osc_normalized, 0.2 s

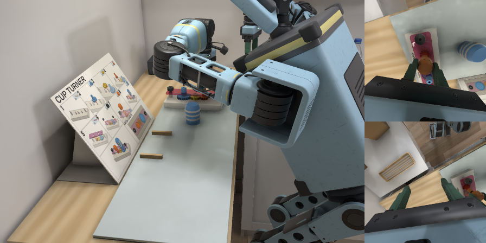R 334 -281 1037, 0 1 -100, -6 100 1, 78. L 452 -87 966, 1 0 -100, 10 99 0, 37. Base. Camera -178 1049 1452, 49 -75 -45, -85 -53 -5

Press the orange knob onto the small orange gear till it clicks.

[0.000, 0.000, 0.000, 0.000, 0.000, 0.000, -0.42, 0.002, -0.003, -0.005, 0.000, 0.000, 0.000, 0.52, 0.000, 0.000, 0.000]
